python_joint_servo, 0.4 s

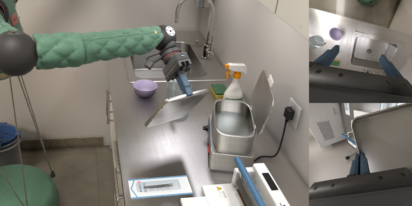R joints 120 70 -123 106 47 -95 13, 775 -660 1187, 29 -74 -61, -21 57 -79, 3. L joints 114 32 -87 109 114 -97 80, 642 12 1348, 0 0 -100, 0 100 0, 110. Torso joints 733. Camera 465 -1725 1797, 16 84 -51, 99 -15 5
right.servo_j([2.102, 1.222, -2.145, 1.854, 0.815, -1.654, 0.228])
right.gripper.move(0.003)
left.servo_j([1.995, 0.553, -1.522, 1.906, 1.997, -1.700, 1.391])
left.gripper.move(0.110)
torso.move(0.733)

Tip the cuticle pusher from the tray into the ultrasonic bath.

right.servo_j([2.163, 1.209, -2.151, 1.832, 0.643, -1.481, 0.054])
right.gripper.move(0.000)
left.servo_j([1.995, 0.552, -1.522, 1.905, 1.997, -1.700, 1.391])
